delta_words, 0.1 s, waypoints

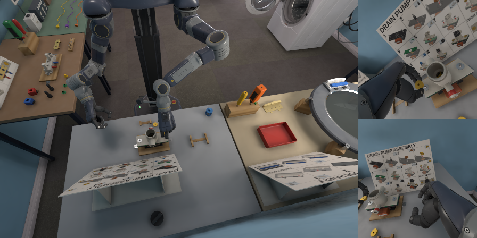R -325 713 393, 72 68 -13, -18 0 -98, 16, tips 18 25 106, 17 69 108, 6 43 74, -10 40 66, -21 39 60. L -53 743 355, 0 100 0, -20 0 98, 19, tips 16 -29 124, 23 -62 125, 7 -63 125, -10 -42 56, -22 -41 52. Base. Camera 863, 3 86 50, 100 -3 0

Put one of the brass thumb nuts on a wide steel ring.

R right 0 close 1t500500500i500500500m500500500r500500500l500500499 L down 1 tipaway 0 close 15t500493498i499504499m500505498r500500500l501501501 B500499500
